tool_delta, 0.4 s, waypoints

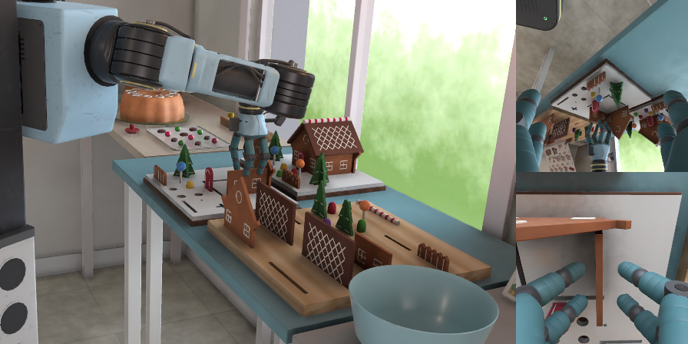R 3 443 1505, 1 100 -2, 47 -2 -88, 30, tips 19 -23 131, 19 23 131, -19 23 131, -19 -23 131. L -388 296 1638, 51 85 -14, 30 -2 95, 112, tips 19 66 131, 19 -66 131, -19 -66 131, -19 66 131. Base. Camera 1352, 2 29 96, 100 -6 0

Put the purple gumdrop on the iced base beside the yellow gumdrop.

R509581461500500500501t500499500i500501500m500500500r500500500 L500500500 B500500500
